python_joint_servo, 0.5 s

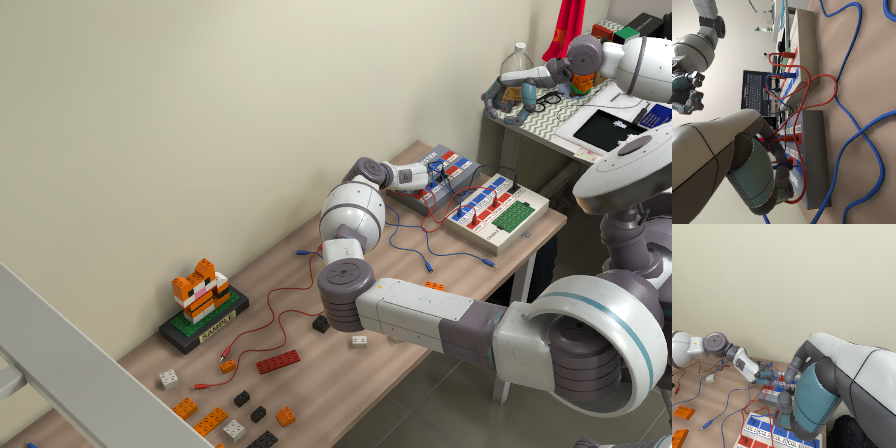R joints 81 91 -48 115 107 -46 30, 636 -399 272, 0 57 -82, 100 1 0, 6, tips 24 39 134, 26 78 135, 9 54 92. L joints 103 12 -89 69 -45 36 52, 817 -282 67, 51 -61 -61, 70 70 -12, 0, tips 24 -43 134, 28 -68 137, 9 -56 79. Torso joints 422. Camera -244 1157 1560, 50 -54 -68, -74 -67 -1
right.servo_j([1.419, 1.591, -0.845, 2.002, 1.869, -0.805, 0.521])
right.gripper.move(0.006)
right.move_thumb(0.024, 0.039, 0.134)
right.move_index(0.026, 0.078, 0.135)
right.move_middle(0.009, 0.054, 0.092)
left.servo_j([1.793, 0.209, -1.556, 1.197, -0.780, 0.633, 0.906])
left.gripper.move(0.000)
left.move_thumb(0.024, -0.043, 0.134)
left.move_index(0.028, -0.068, 0.137)
left.move_middle(0.009, -0.056, 0.079)
torso.move(0.422)

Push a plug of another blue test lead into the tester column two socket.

right.servo_j([1.419, 1.590, -0.845, 2.001, 1.869, -0.806, 0.521])
right.move_thumb(0.024, 0.040, 0.134)
right.move_index(0.026, 0.077, 0.135)
left.servo_j([1.786, 0.205, -1.553, 1.188, -0.780, 0.637, 0.897])
left.move_thumb(0.025, -0.054, 0.129)
left.move_index(0.029, -0.057, 0.131)
